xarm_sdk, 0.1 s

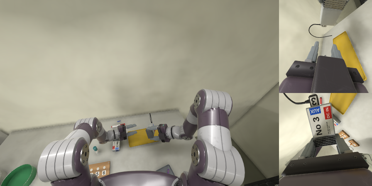R 366 -80 276, 28 79 -55, -57 -32 -76, 60. L 436 29 213, 37 -91 -18, -59 -8 -81, 43. Base. Camera 27 -2 916, 76 -1 -65, -1 -100 0
right.set_servo_cartesian([365.8, -80.1, 275.7, -125.9, 21.0, -33.9])
right.set_gripper_position(539)
left.set_servo_cartesian([435.7, 28.6, 213.3, -102.4, -34.4, -150.5])
left.set_gripper_position(385)
base.move(0.0, 0.0, 0.0)

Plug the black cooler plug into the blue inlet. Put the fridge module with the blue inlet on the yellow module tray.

right.set_servo_cartesian([375.7, -74.7, 270.7, -136.8, 11.0, -38.7])
right.set_gripper_position(448)
left.set_servo_cartesian([421.0, 91.1, 212.5, -102.3, -34.5, -150.2])
base.move(0.0, -0.1, 0.0)
